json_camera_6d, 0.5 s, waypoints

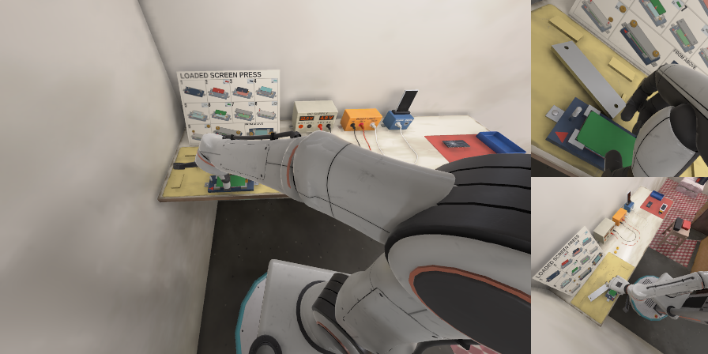R -144 3 699, -1 63 78, -5 -78 62, 31, tips 23 30 157, 23 103 159, 9 61 105, -14 58 94, -30 56 84. Base. Camera 588, 0 -63 -78
{"arm": {"position": [-0.144, 0.003, 0.699], "rotation": [-0.999, 0.028, -0.038, -0.046, -0.780, 0.624], "gripper": 0.031, "thumb": [0.023, 0.030, 0.157], "index": [0.023, 0.103, 0.159], "middle": [0.009, 0.061, 0.105], "ring": [-0.014, 0.058, 0.094], "little": [-0.030, 0.056, 0.084]}, "base": [0.000, 0.000, 0.000]}

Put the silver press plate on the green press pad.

{"arm": {"position": [-0.144, -0.014, 0.679], "rotation": [-0.999, 0.033, -0.032, -0.046, -0.769, 0.637], "gripper": 0.031, "thumb": [0.022, 0.029, 0.158], "index": [0.023, 0.103, 0.159], "middle": [0.009, 0.061, 0.104], "ring": [-0.014, 0.058, 0.093], "little": [-0.029, 0.056, 0.083]}, "base": [0.000, 0.000, 0.000]}
